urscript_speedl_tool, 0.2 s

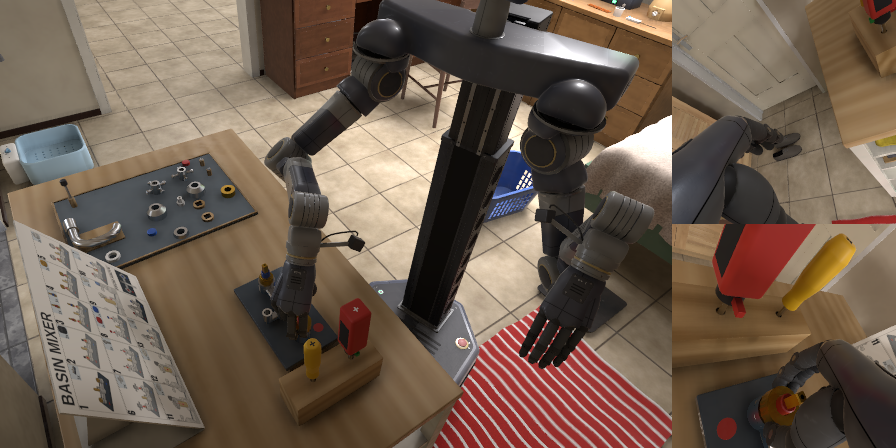R -36 784 517, 0 100 0, -20 0 -98, 32, tips 15 23 124, 24 69 125, 7 71 126, -9 41 57, -21 40 52. L 393 677 441, 0 100 0, 62 0 78, 96, tips 15 12 123, 21 -106 124, 4 -106 125, -13 -107 122, -28 -104 102. Base. Camera 1693, 3 70 72, 100 -4 0

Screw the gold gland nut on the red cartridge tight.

speedl(in_tool([0.001, 0.002, 0.000, 0.02, 0.00, 1.85]), a=5) # right
rq_move(210) # right
set_thumb([0.000, 0.000, 0.000]) # right
set_index([0.000, 0.000, 0.000]) # right
set_middle([0.000, 0.000, 0.000]) # right
set_ring([-0.005, 0.004, -0.002]) # right
set_little([0.000, 0.000, 0.000]) # right
speedl(in_tool([0.000, 0.000, 0.000, 0.00, 0.00, 0.00]), a=5) # left
rq_move(0) # left
set_thumb([0.000, 0.000, 0.000]) # left
set_index([0.000, 0.000, 0.000]) # left
set_middle([0.000, 0.000, 0.000]) # left
set_ring([0.000, 0.000, 0.000]) # left
set_little([0.000, 0.000, 0.000]) # left
set_base([0.000, 0.000, 0.00])
